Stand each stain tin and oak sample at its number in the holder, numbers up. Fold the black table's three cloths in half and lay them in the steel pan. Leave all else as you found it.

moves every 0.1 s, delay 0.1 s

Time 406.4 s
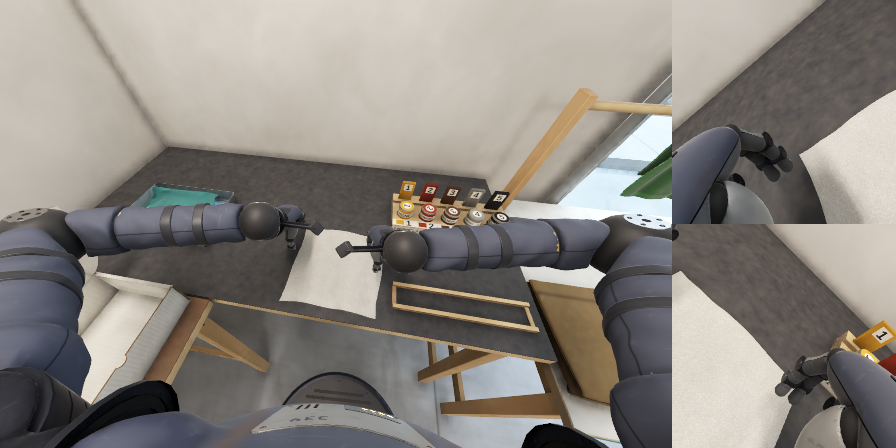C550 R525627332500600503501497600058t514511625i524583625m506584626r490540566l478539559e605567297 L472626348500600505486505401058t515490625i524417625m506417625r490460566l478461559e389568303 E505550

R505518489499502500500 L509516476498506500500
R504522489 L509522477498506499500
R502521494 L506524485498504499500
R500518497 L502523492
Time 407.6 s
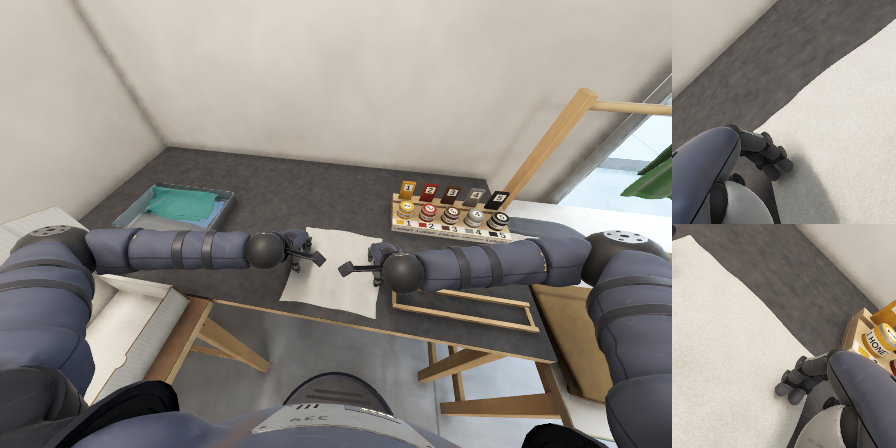C550 R526639327500600502503498600058t514511625i524583625m506584626r490540566l478539559e605574295 L475639338501600502478502403058t515490625i524417625m506416625r490460566l478461559e390576301 E505550

R497502501 L500502500
R499502500t501500500 L500502500
Rt502500500 L500502500
Rt503500500 L500502500
Rt503500500
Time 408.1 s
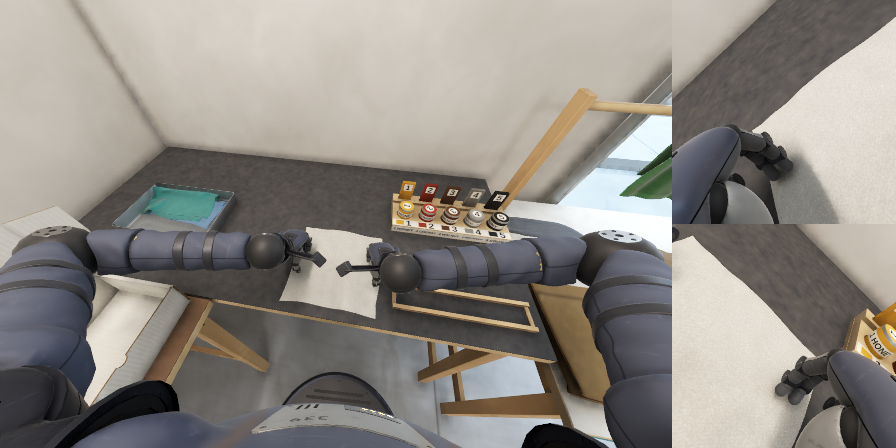C550 R525640328500600502503498600059t513510624i524583625m506584626r490540566l478539559e604574296 L475640338501600502478502403058t515490624i524417625m506416625r490460566l478461559e390576301 E505550

Rm500499500
R499502501t502506500i500497500m500497499r500500499 L500502501t500492500i499504500m500504500r500500499
R499502502t502504500m500496500 L500502502t501485499i499507500m500507499r500500497l501500498
R500502504t502505500i500498500m500498500 L500502504t501479497i499510499m500510498
R500501505t502512500i499496500m500496500r500500497l501500498 L500502506t502479497i499509499m500508498r500500497l501500497
R500501505t502501500i500499500m500499500r500500501l501500500 L500501506t501482497i500509499m500509499r500500497
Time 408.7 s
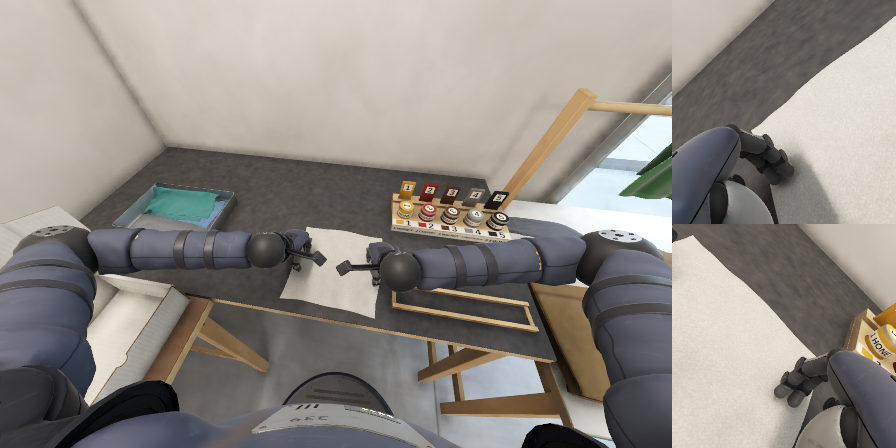C550 R525640329500600502503498600056t513510624i524580625m506580625r490540566l478539559e604574296 L475640339500600502478502403037t515477623i523425625m506425624r490460563l479461557e390577302 E505550

R500501505t502506500i500497500m500497500r501500500 L501501504t499507502i501499501m500500502r500500503l500500503
R500502504t501500500i500497500m500497500r500500502 L501501503t499512503i501496501r500499503l500500503
R500501504t501505500i500498500m500498500 L501501503t499510502i501497501m500499501r500499503
R500501505t502512499i500496499m500496499r500500498l500500499 L500502503t500507501r500500501l500500501
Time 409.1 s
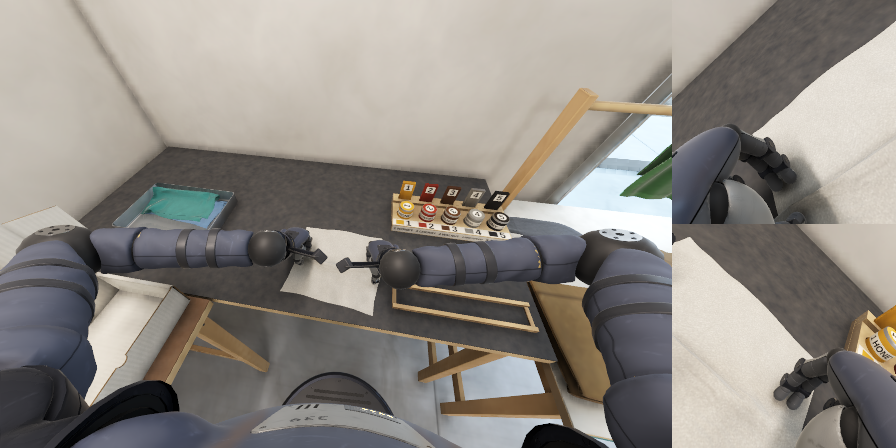C550 R525640330500600502503498600052t514510624i524577626m506577625r490540566l479539559e604574296 L475640341501600503478503403032t515474624i524427625m506427625r490460565l479461559e391577302 E505550

R500501505t501509500i500495500m500495500r500500501l500500501 L500503503t500503501i500504500m500503500
R500501504t501501500r500500501 L500503503t500495499
R500501504i500496500m500496500r500500501l500500501 L500503503t501487498i499505499m500505499r500500497l500500498
R501501505i500495500m500495500 L500502504t502479495i499508498m500508497l501500497
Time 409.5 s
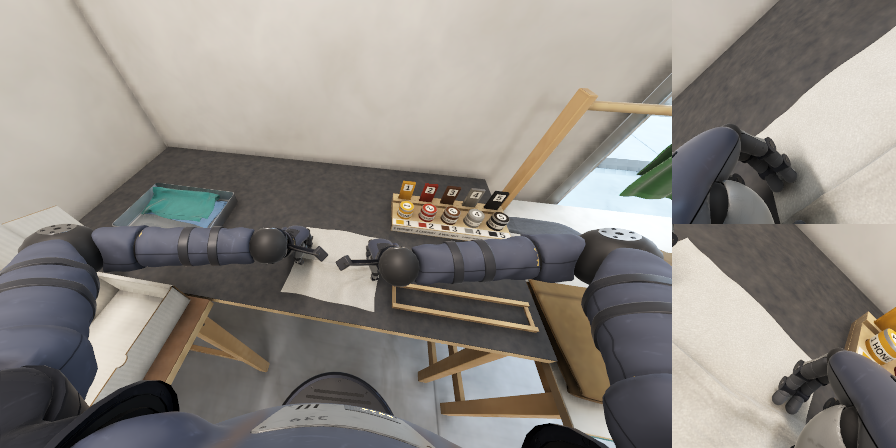C550 R525640331500600502503498600044t515513624i524572625m506572625r490540566l479539560e604574297 L476640342501600502478502403032t515477624i524430625m506430625r490460566l479461559e391577302 E505550

R501501505t501507500i500498500m500498500 L500502505r500500497
R500502505t501516499i500496499m500496499r500500497l500500498 L501501505t501487496i499506498m500506498r500500497l501499497
R500501504t500503500i500498500m500499500r499500500l501500500 L501501503t500494498i500504499r500500497
Rt501510499i500496499m500496499r500500499l500500499 Li500503500m500503500l500500498
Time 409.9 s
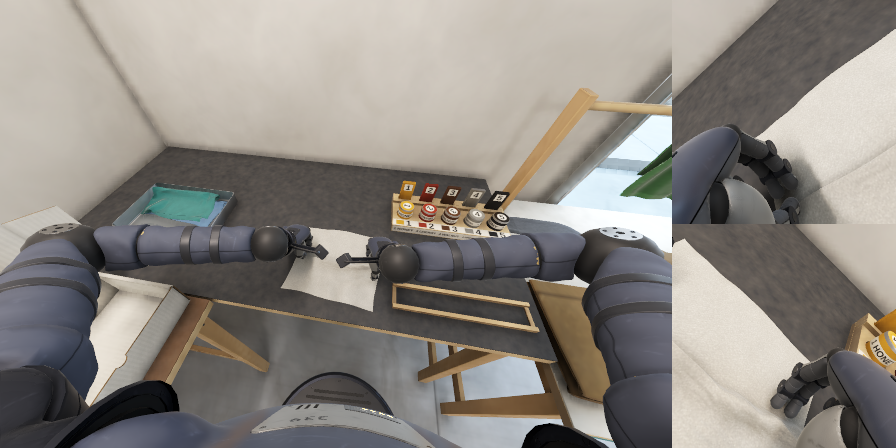C550 R525640333500600502503498600039t514514624i524567625m506568625r490540565l479539559e603573297 L476640343501600502478502402003t517456619i523438623m506438622r490460562l479460556e392577303 E505550

Rt500504500i500499501m500498501r500500501l500500501 Lt500498500i500503500r500500497l500500498
Rt500514500i500498500 Lt500500501l500500498
Rt501506500i500500501 L500500500t500503502i500500501m500500501r500499497l500499498
Rt501515498i499495499m500495498r500500498l501500498 Lt499505503i500498501l500499498
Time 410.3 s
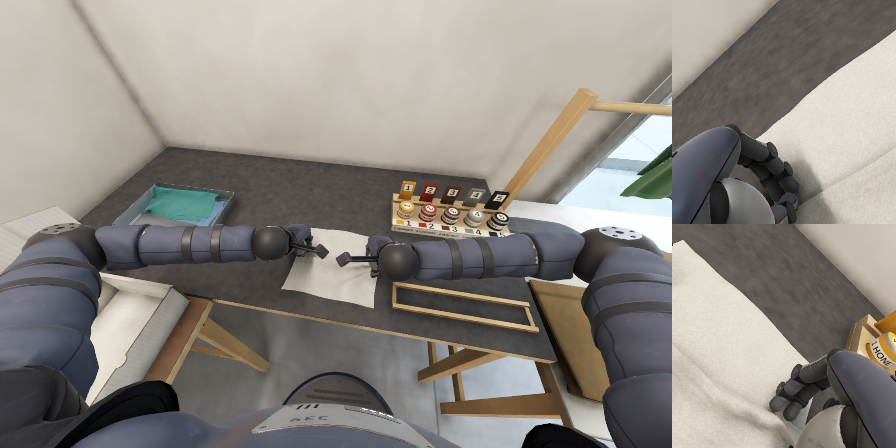C550 R525640333500600502503498600032t514518625i524565625m506565625r490540566l478539559e603573297 L476640343501600502478502403000t516455619i523441623m506441622r490460559l479460553e392577303 E505550

Rt502520495i499490497m500490496r500500497 Lt499506503m500499502
Rt502520495i499490497m500490496l501500497 Lt499505502i501498501r499498500l500499500
Rt501514496i499493498m500493498r500500497l501500497 Lt499505501m500499501r499499502l500500502
Rt500506499i500496500m500496500r500500497 Lt499505501i501498501m500498501r500500503
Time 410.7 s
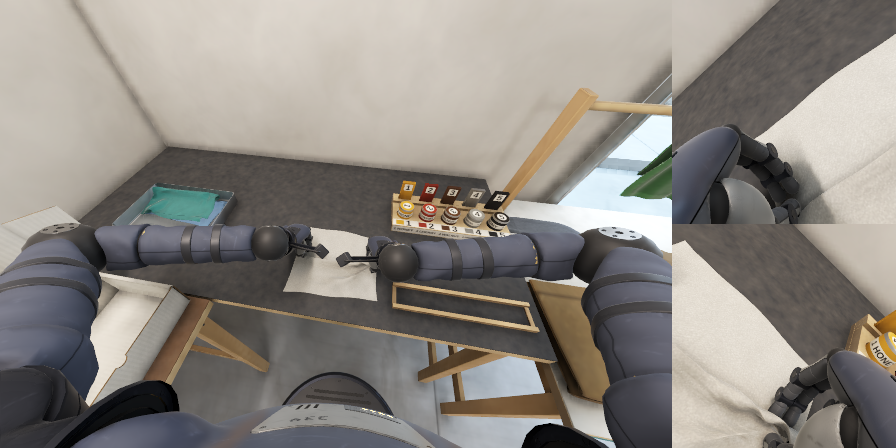C550 R525640333500600502503498600004t517537621i523556623m506556622r490540563l479539557e603573296 L476640343501600502478502403004t516459622i523440624m506441624r490458557l478459552e392577302 E505550

Rt500501500l500500498 Lt500505502r500501503l501501503
Rt499498501i500498500m500499501r500500497l500500498 Li500498501r500501503l501501503
Rt499497501i500498500m500499501l500500498 Lm500498501r500500503
Rt499496502i500499501m500500501r500501498l500501498 Li500498501l500501502
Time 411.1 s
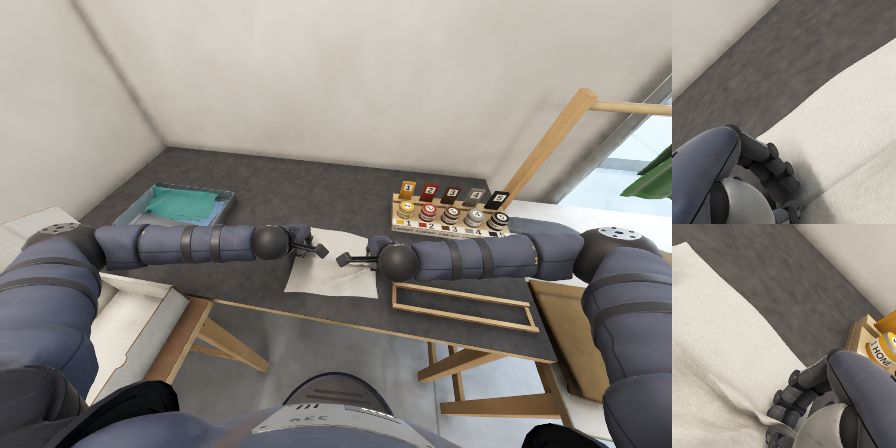C550 R525640333500600502503498600002t516537621i523555624m506554623r490540559l479539554e603573296 L476640344501600502478503403006t516461623i523440625m506440624r490459561l479460556e392577302 E505550

Rm500500501 Lr500500502
Rt499497502r499502500l500501500 Ll500500502
Rr499501501l500500502
Rt500498501r500500503 Lr500500501
Rm500499501r500500503l500499503 L500498499
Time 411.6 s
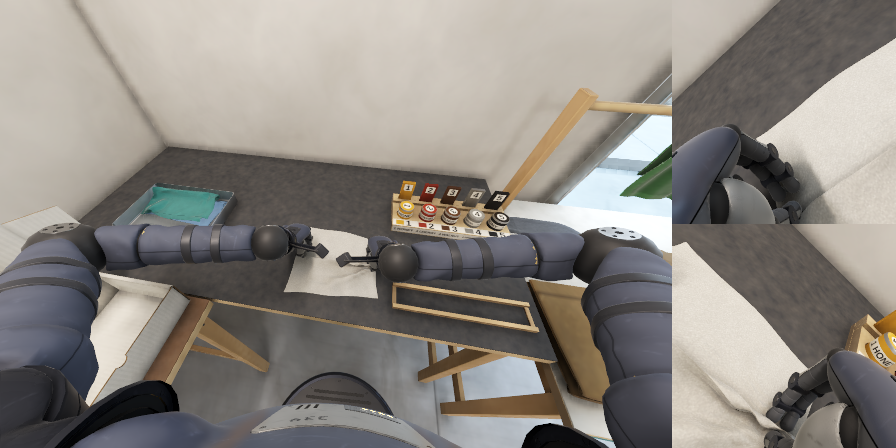C550 R525640333500600502503498600005t516534623i523554625m506554624r490541559l478540554e603573296 L476640344501600502478503403006t516461623i523440625m506439624r490459564l478460558e392577302 E505550

Rt500497501r500500503 L500494499
Ri501500501r500500503l501499502 L500491500501500500500t499508501i500496500m500496500r500500501
Rl501500502 L500491500502500500500t499513501i500490501m500490501l500501501
Ri501499500 L500494498502500499500t500517500i500487500m500487500r500500502
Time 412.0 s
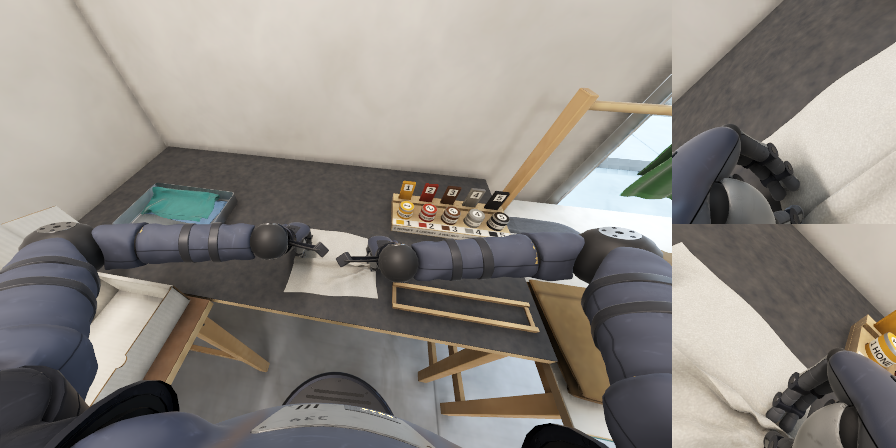C550 R525640333500600502503498600005t516534624i523554625m506553625r490541563l479539557e603573296 L476638343501600503478503403015t515467624i523437625m506437625r490459565l479460558e391576302 E505550

Rt499499501m500499500r500500501 L500497496502500499500i500489500m500489500
Rl500500501 L499500495t500508500
L499501496
Ri500498500m500499500
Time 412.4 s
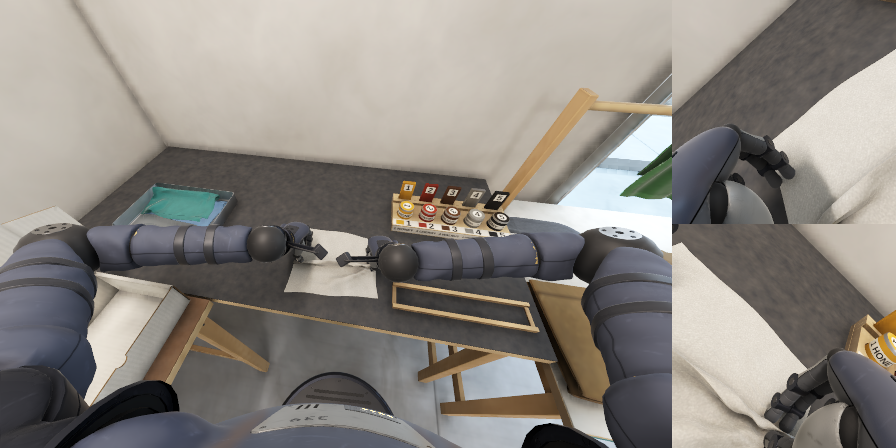C550 R525640333500600502503498600004t515534624i524553625m506553625r490541564l479539558e603573297 L476637342502600505478506403043t515482624i523424625m506424625r490459566l478461559e390576301 E505550

Rt500499500m500498500r500499501 L500502499
L500504500
L500506500
hold
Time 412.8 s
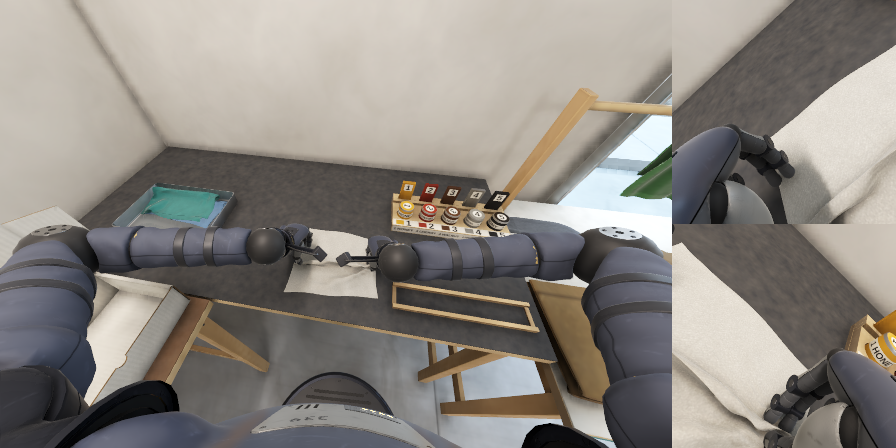C550 R525640333500600502503498600003t516534624i524552625m506552626r490540565l479539558e603573296 L476638342502600505478506403044t515483625i523424625m506424625r490459566l478461559e390577301 E505550

hold
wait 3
L500501500
hold
hold
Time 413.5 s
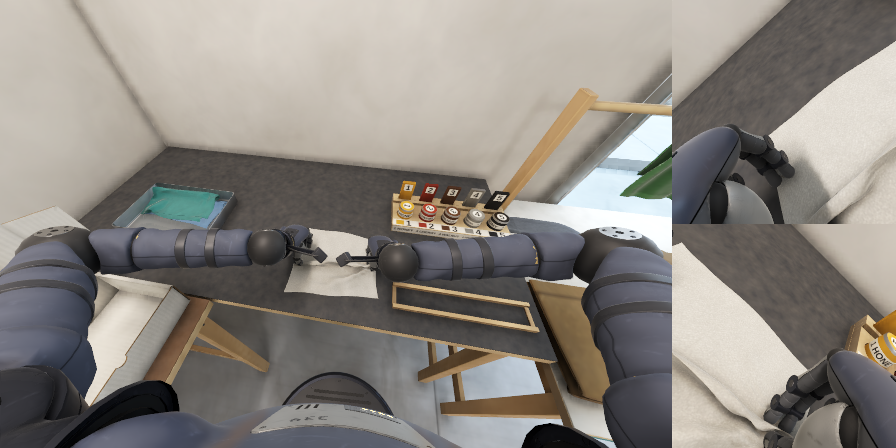C550 R525640333500600502503498600003t516534624i524552625m506552626r490540565l479539558e603573296 L476639341502600505478505403044t515483625i523424625m506424625r490459566l478461559e390577301 E505550

L500501500
hold
hold
L501501502
